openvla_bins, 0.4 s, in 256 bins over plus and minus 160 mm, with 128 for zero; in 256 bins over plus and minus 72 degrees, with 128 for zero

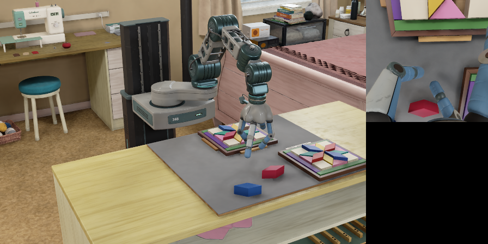R 257 77 1753, 2 92 39, 94 11 -33, 22, tips 0 -21 158, 124 0 138, 0 20 158, -124 0 138. Base. Camera 825, -3 -92 -38

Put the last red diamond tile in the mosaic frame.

154 153 64 129 157 141 35 128 128 128 128 128 128 128 128 128 128 128 128 128 128 128
